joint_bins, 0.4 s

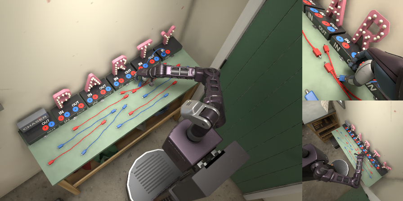R joints 48 49 -67 101 46 -48 38, 525 -135 908, -1 14 -99, 95 32 4, 21, tips 12 22 104, 20 56 105, 5 56 105, -8 34 55, -18 33 50. Torso joints 744. Base. Camera -17 398 2285, 26 -34 -90, -62 -78 11

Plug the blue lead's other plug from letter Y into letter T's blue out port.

136 133 116 110 174 154 51 69 128 128 128 128 128 128 128 128 128 128 128 128 128 128 128 128 128 128 128
